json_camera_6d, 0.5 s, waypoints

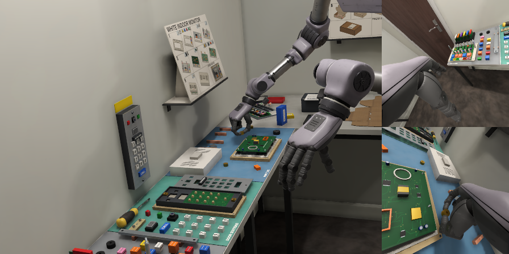R 220 34 2003, 11 94 31, -90 23 -37, 4, tips 15 32 108, 22 58 109, 5 43 64, -12 41 58, -27 39 52. L 250 102 987, 11 95 30, 93 -21 31, 96, tips 15 12 123, 26 -105 124, 5 -106 125, -16 -106 122, -40 -102 103. Base. Camera 706, -11 -95 -30
{"right": {"position": [0.220, 0.034, 2.003], "rotation": [0.424, 0.237, -0.874, -0.899, 0.226, -0.375], "gripper": 0.004, "thumb": [0.015, 0.032, 0.108], "index": [0.022, 0.058, 0.109], "middle": [0.005, 0.043, 0.064], "ring": [-0.012, 0.041, 0.058], "little": [-0.027, 0.039, 0.052]}, "left": {"position": [0.250, 0.102, 0.987], "rotation": [-0.361, -0.245, 0.900, 0.926, -0.210, 0.315], "gripper": 0.096, "thumb": [0.015, 0.012, 0.123], "index": [0.026, -0.105, 0.124], "middle": [0.005, -0.106, 0.125], "ring": [-0.016, -0.106, 0.122], "little": [-0.040, -0.102, 0.103]}, "base": [0.000, 0.000, 0.000]}

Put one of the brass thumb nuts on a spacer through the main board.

{"right": {"position": [0.252, 0.042, 1.914], "rotation": [0.719, 0.129, -0.683, -0.686, 0.287, -0.669], "gripper": 0.000, "thumb": [0.016, 0.040, 0.106], "index": [0.022, 0.050, 0.105], "middle": [0.005, 0.045, 0.063], "ring": [-0.012, 0.043, 0.056], "little": [-0.027, 0.040, 0.051]}, "left": {"position": [0.250, 0.102, 0.986], "rotation": [-0.361, -0.244, 0.900, 0.926, -0.210, 0.315], "gripper": 0.096, "thumb": [0.015, 0.012, 0.123], "index": [0.026, -0.105, 0.124], "middle": [0.005, -0.106, 0.125], "ring": [-0.016, -0.106, 0.122], "little": [-0.040, -0.102, 0.103]}, "base": [0.000, 0.000, 0.000]}
